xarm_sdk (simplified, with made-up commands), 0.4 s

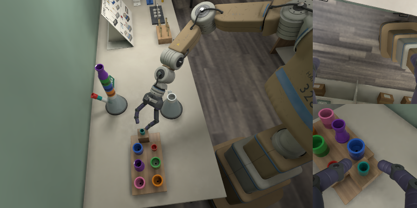R 566 -291 153, 62 43 -66, 57 -82 0, 36, tips 0 -27 146, 0 26 147. L 335 464 528, 0 0 -100, 0 -100 0, 126, tips 0 75 146, 0 -74 147. Base. Camera 594 71 888, -14 -51 -85, -94 34 -5
right.set_servo_cartesian([565.6, -290.7, 152.6, -179.9, -49.0, 34.8])
right.set_gripper_position(245)
right.move_thumb(0.0, -26.6, 146.1)
right.move_index(0.0, 26.3, 146.5)
left.set_servo_cartesian([335.4, 463.9, 528.1, 180.0, 0.1, 0.0])
left.set_gripper_position(850)
left.move_thumb(0.0, 74.5, 146.0)
left.move_index(0.0, -74.1, 146.5)
base.move(0.0, 0.0, 0.0)

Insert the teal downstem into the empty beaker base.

right.set_servo_cartesian([569.5, -287.0, 133.8, -180.3, -48.6, 35.6])
right.move_thumb(0.0, -26.8, 146.1)
right.move_index(0.0, 26.8, 146.3)
left.set_servo_cartesian([335.7, 463.7, 528.0, 180.0, 0.1, 0.0])
